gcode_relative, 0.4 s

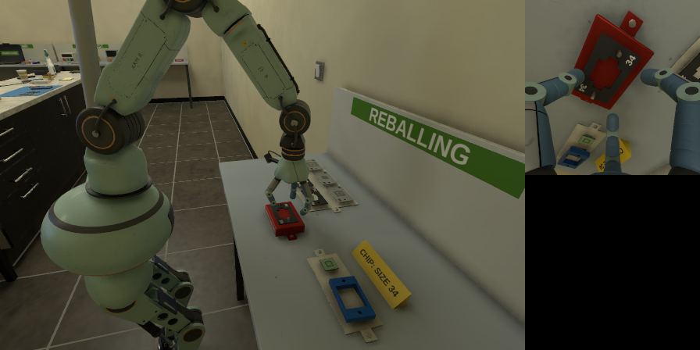R 385 -230 925, 1 0 -100, 98 -20 1, 76, tips 0 -46 147, 40 23 146, -40 23 146. Base. Camera 45 -749 1352, 38 79 -48, 90 -43 1

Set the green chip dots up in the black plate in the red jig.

G91 G1 X-1.3 Y-76.2 Z16.5 A0.1 B0.0 C-0.2 S43.2
M100 (thumb) 0.0 10.0 0.1
M100 (index) -7.5 -4.3 0.1
M100 (middle) 7.5 -4.3 0.1
